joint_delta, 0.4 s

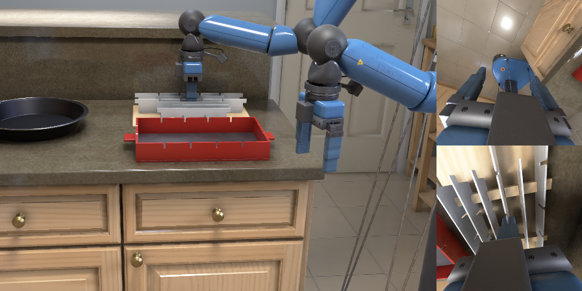R joints 29 21 78 0 -100 -14, 505 -451 39, 0 1 -100, -25 -97 0, 2. L joints -14 5 109 0 -115 14, 444 124 86, 0 0 -100, 0 -100 0, 94. Torso joints 819. Base. Camera 1043 1051 507, -36 -86 -35, -93 37 3

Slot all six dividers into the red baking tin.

R500502522500476500498 L500500501500500500500 B500500500
